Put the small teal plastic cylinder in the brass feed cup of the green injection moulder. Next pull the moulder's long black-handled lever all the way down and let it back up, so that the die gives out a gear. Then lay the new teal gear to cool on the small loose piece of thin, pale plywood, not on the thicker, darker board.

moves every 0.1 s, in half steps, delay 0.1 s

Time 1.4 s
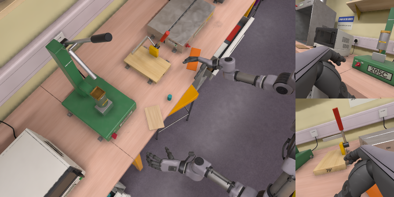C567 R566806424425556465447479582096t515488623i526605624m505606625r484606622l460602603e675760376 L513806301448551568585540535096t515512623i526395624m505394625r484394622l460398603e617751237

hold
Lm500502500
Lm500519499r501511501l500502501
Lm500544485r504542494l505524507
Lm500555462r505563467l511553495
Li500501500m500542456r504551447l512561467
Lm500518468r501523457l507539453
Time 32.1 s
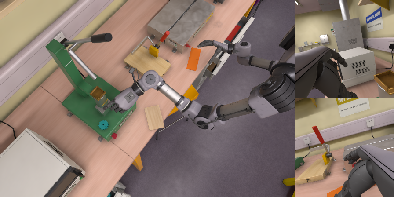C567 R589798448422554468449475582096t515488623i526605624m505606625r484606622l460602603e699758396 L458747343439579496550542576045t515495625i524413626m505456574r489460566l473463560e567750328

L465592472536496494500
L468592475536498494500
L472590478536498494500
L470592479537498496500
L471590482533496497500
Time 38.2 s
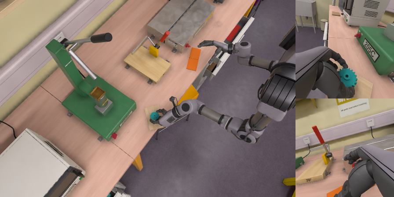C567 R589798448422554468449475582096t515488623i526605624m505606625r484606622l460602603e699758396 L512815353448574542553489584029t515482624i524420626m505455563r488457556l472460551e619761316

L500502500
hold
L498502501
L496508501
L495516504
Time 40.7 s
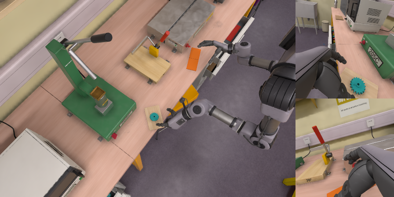C567 R589798448422554468449475582096t515488623i526605624m505606625r484606622l460602603e699758396 L523801346448574543553489584061t515505624i525402626m505456574r489460566l473462559e632758308

hold
hold
hold
hold
hold
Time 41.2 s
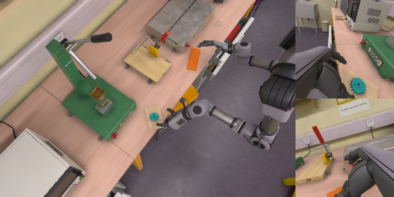C567 R589798448422554468449475582096t515488623i526605624m505606625r484606622l460602603e699758396 L523801346448574543553489584060t515505624i525403626m505456574r489460566l473462559e632758308

hold
hold
hold
hold
hold
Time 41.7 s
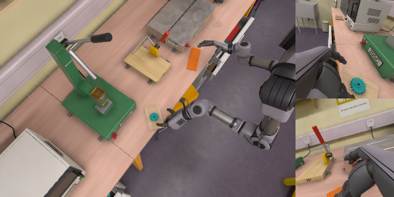C567 R589798448422554468449475582096t515488623i526605624m505606625r484606622l460602603e699758396 L523801346448574543553489584060t515505624i525403626m505456574r489460566l473462559e632758308

done
